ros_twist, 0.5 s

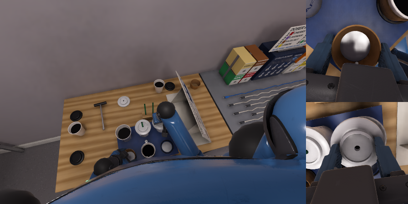R 362 -127 171, 19 0 -98, 0 -100 0, 58. L 235 90 77, 24 -36 -90, -83 -56 0, 76. Base. Head -14 60. Camera 95 -16 884, 48 -12 -87, -25 -97 0

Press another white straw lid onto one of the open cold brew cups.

right_twist: {linear: {x: 0.001, y: -0.016, z: -0.038}, angular: {x: 0.00, y: 0.00, z: 0.00}}
right_gripper: {position: 0.052}
left_twist: {linear: {x: 0.000, y: -0.001, z: 0.010}, angular: {x: 0.00, y: 0.00, z: 0.00}}
left_gripper: {position: 0.088}
cmd_vel: {linear: {x: 0.000, y: 0.000}, angular: {z: 0.000}}
head: {pan: 0.00, tilt: 0.00}
